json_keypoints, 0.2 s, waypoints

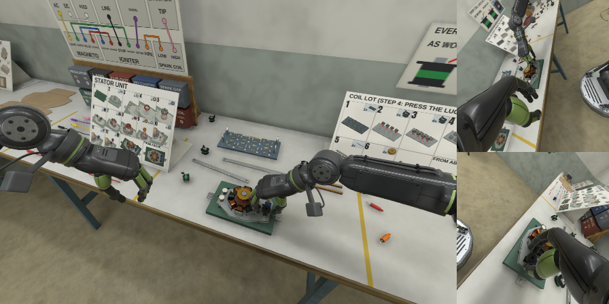R 449 -68 864, 1 0 -100, 18 98 0, 31, tips 15 24 125, 23 70 126, 6 70 126, -10 40 66, -22 39 59. L 360 254 1005, -1 1 -100, -36 93 1, 24, tips 15 -27 124, 24 -66 125, 6 -66 126, -10 -41 66, -21 -39 60. Base. Head 6 41. Camera 106 10 1381, 75 7 -66, 10 -100 0
{"right": {"points": [447.4, -68.0, 983.9, 444.1, -93.0, 863.8, 453.5, -42.4, 864.0], "thumb": [15.2, 23.7, 124.5], "index": [23.4, 70.2, 125.7], "middle": [5.9, 70.1, 125.5], "ring": [-9.7, 40.0, 65.8], "little": [-21.7, 38.9, 58.8]}, "left": {"points": [361.3, 253.1, 1125.1, 352.3, 274.2, 1005.4, 368.0, 233.5, 1004.9], "thumb": [14.9, -27.4, 124.3], "index": [23.9, -66.4, 125.1], "middle": [6.0, -65.7, 125.6], "ring": [-10.0, -40.6, 66.1], "little": [-21.2, -39.0, 59.7]}, "base": [0.0, 0.0, 0.000], "head": [0.099, 0.719]}

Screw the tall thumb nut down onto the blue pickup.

{"right": {"points": [446.4, -68.4, 983.7, 451.8, -93.1, 863.6, 443.2, -42.3, 863.8], "thumb": [15.1, 23.8, 124.5], "index": [23.5, 70.3, 125.7], "middle": [5.8, 70.7, 125.1], "ring": [-9.7, 40.0, 66.1], "little": [-21.5, 38.9, 58.8]}, "left": {"points": [361.4, 252.2, 1125.2, 352.4, 273.7, 1005.4, 368.1, 232.8, 1004.9], "thumb": [14.7, -26.9, 124.3], "ring": [-10.0, -40.7, 65.2], "little": [-20.9, -38.9, 59.7]}, "base": [0.0, -0.1, 0.000], "head": [0.101, 0.718]}
